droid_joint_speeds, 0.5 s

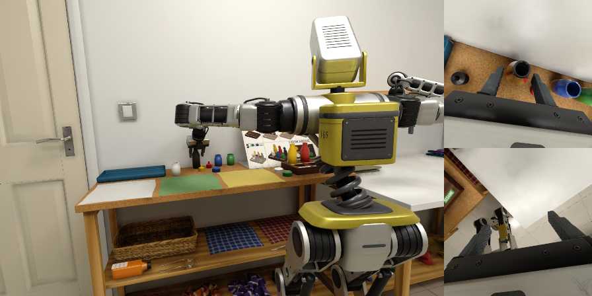R joints 101 94 -72 131 -70 112 -124, 260 -360 192, 0 0 -100, -26 -97 0, 110. L joints 98 67 -108 79 -105 50 -145, 580 492 77, 55 16 -82, 29 -96 0, 55. Torso joints 346. Base. Camera -730 395 301, 99 -3 -15, -4 -100 -4

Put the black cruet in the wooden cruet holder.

[0.00, 0.00, 0.00, 0.00, 0.00, 0.00, 0.00, 0.00, -0.09, -0.10, 0.00, -0.16, 0.04, -0.10, -0.05, 0.50, 0.000, 0.000, 0.000, 0.000]
